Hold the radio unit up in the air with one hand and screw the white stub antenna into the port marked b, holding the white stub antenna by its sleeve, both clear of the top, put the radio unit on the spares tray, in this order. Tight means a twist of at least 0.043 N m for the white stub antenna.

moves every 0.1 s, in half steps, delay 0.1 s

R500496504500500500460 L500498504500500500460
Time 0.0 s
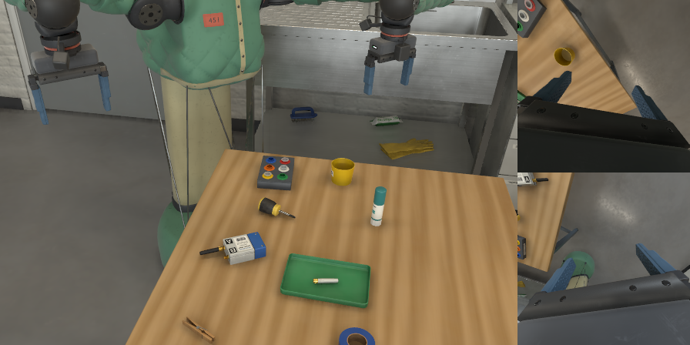C533 R411617479500600500413500451110e324547572 L582634552500600500587500549110e641594663

R502498506495498496460 L500496500498498501460
R502500511491498489460 L497494495498494504460
R503506519481496479460 L491490487495486508460
R503512527473492470460 L488488477495478510460
R505516530469490467500 L487488473493476512462
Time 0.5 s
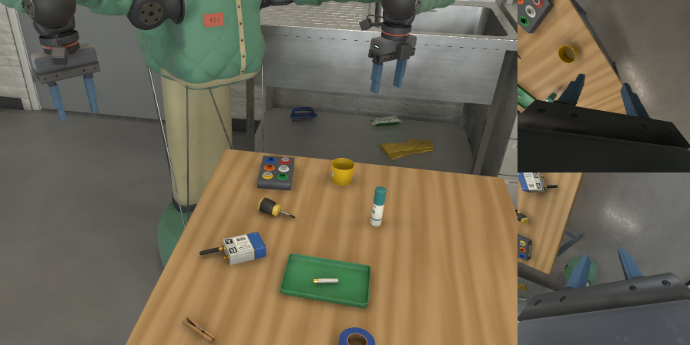C533 R412619482513598488415505447030e312559577 L580633549495600498582505557045e641595662

R507512526475492476500 L488490477494480509500
R510510522482492483500 L494492483495484508500
R511508521484492486500 L497494485495486508500
R510510522484494486500 L497494488495486508500
R507510522485494484500 L492492488497488507500
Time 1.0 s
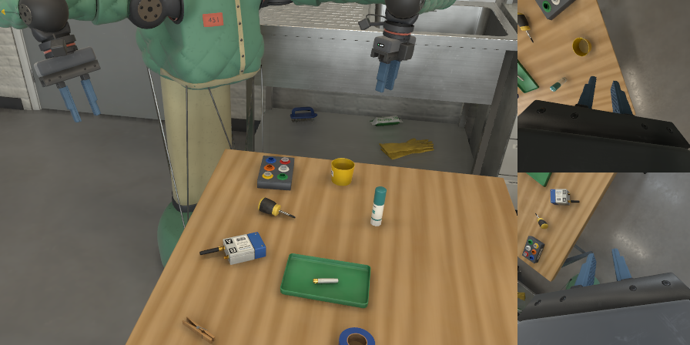C533 R414622487531591473420509440030e300589582 L578631544489599492572513568028e640597660

R508510523483492485500 L490492485497486507500
R514516525480490484500e501650502 L490492480497484509500
R522520526479488485500e509628506 L493492481496484512500
R526522529479488485500 L494492483496482512500e494504487
R530518528479488485500 L494494483498482511500e492502484
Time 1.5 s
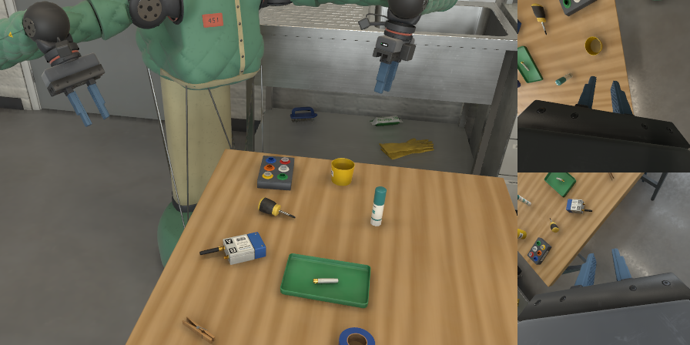C533 R419627492546580461427509432030e300633583 L576630539482598488560521577028e639598659

R550528525474484486500 L487490473497476514500e489510476
R580540520470478491500 L479490461496468519500e488522474
R585538510475478495500 L481492460497468521500e489518476
R569528500484484501500e512468471 L488496470498474518500e490518478
R552510492493490504500e514454462 L491492479499482513500
